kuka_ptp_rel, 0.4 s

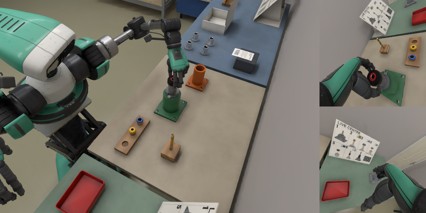R joints 156 63 -88 105 -86 114 -122, 414 -294 1234, 0 0 -100, 93 -36 0, 96, tips 15 -12 123, 21 106 124, 4 106 125, -13 107 122, -28 104 102. L joints 143 85 -100 110 109 -81 -6, 461 327 1074, -1 0 -100, -82 57 1, 58, tips 15 -10 124, 24 -83 126, 7 -83 126, -10 -40 62, -22 -39 55. Torso joints 171. Base. Camera 796 -253 1708, -36 52 -78, 81 59 1

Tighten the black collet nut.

R: PTP_REL {A1 -0.06, A2 0.04, A3 -0.04, A4 0.05, A5 -0.02, A6 -0.06, A7 0.00}
L: PTP_REL {A1 3.46, A2 -4.47, A3 -1.86, A4 10.45, A5 -23.83, A6 -12.24, A7 54.46}
L: GRIP(58.2)
L: SET_ring({ring_x 0.2, ring_y 0.1, ring_z 3.0})
L: SET_little({little_x -0.3, little_y -0.3, little_z 3.0})
